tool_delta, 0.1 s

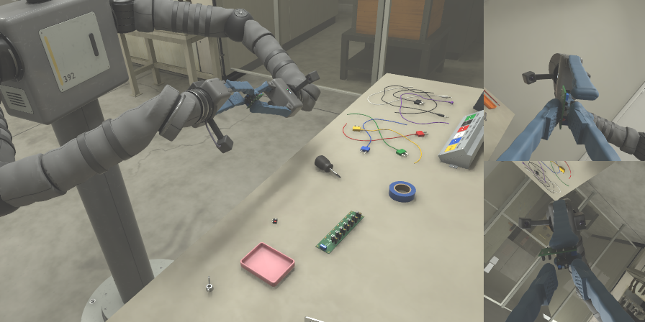R -35 381 846, 49 27 83, -66 73 15, 19. L -11 408 855, -55 -33 -77, -53 -57 63, 9. Camera 1490, -5 55 83, 100 9 0

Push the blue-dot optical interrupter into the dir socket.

R498500500499497500500 L500500500500500500491
